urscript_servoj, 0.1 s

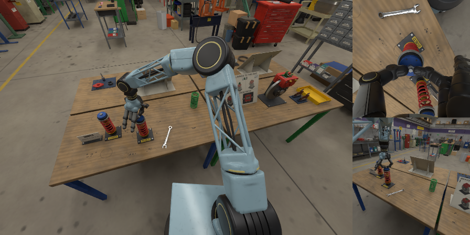R joints -10 51 51 91 -44 60 -85, 596 497 243, 0 0 -100, -93 36 0, 10, tips 0 -19 157, 30 111 168, 0 14 160, -30 112 167. Torso joints 567. Camera 17 208 935, 65 3 -76, 5 -100 0
servoj([-0.1772, 0.8908, 0.8945, 1.5815, -0.7671, 1.0535, -1.4857])
rq_move(239)
set_thumb([0.000, -0.019, 0.157])
set_index([0.030, 0.111, 0.168])
set_middle([0.000, 0.014, 0.160])
set_ring([-0.030, 0.112, 0.167])
set_torso([0.567])

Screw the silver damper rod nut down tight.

servoj([-0.2257, 0.8491, 0.8039, 1.5816, -0.6859, 1.0128, -1.1288])
rq_move(255)
set_thumb([0.000, 0.000, 0.145])
set_index([0.030, 0.104, 0.173])
set_middle([0.000, -0.015, 0.139])
set_ring([-0.030, 0.104, 0.172])
